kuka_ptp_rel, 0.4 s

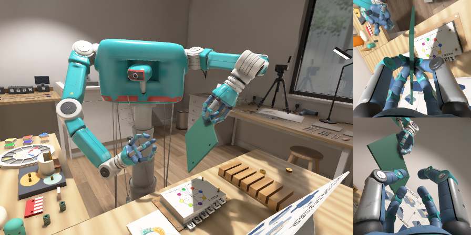R joints 41 14 -85 51 -132 -78 -94, 447 13 188, 32 70 64, 84 -52 14, 30, tips 0 -21 123, 21 0 123, 0 22 123, -21 0 123. L joints 71 57 -64 84 115 -76 -11, 502 200 291, -10 -51 -85, -69 66 -31, 4, tips 0 8 122, 9 0 122, 0 -9 122, -9 0 122. Torso joints 558. Base. Camera 1086 -28 477, -94 20 -29, 19 98 5

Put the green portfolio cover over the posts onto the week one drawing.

R: PTP_REL {A1 0.02, A2 0.14, A3 0.02, A4 0.35, A5 0.02, A6 0.17, A7 -0.15}
R: GRIP(29.9)
L: PTP_REL {A1 -0.10, A2 -8.53, A3 -0.33, A4 -8.98, A5 5.70, A6 6.19, A7 10.01}
L: GRIP(0.0)
